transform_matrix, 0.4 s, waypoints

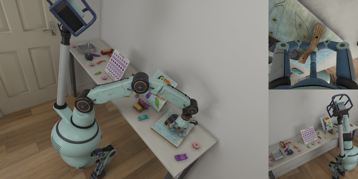R 357 -502 40, -3 4 -100, -99 -15 3, 24, tips 0 -22 132, 17 10 132, -16 9 132. Base. Camera -486 -690 981, 62 46 -63, 68 -72 15
matrix: 0.148 -0.988 -0.033 0.357 -0.988 -0.149 0.037 -0.502 -0.042 0.027 -0.999 0.040; gripper: 0.024; thumb: 0.000 -0.022 0.132; index: 0.017 0.010 0.132; middle: -0.016 0.009 0.132
base: 0.000 0.000 0.000

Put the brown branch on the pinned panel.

matrix: 0.151 -0.988 -0.041 0.354 -0.987 -0.153 0.045 -0.501 -0.051 0.034 -0.998 0.038; gripper: 0.009; thumb: 0.000 -0.018 0.130; index: 0.015 0.006 0.130; middle: -0.015 0.006 0.130
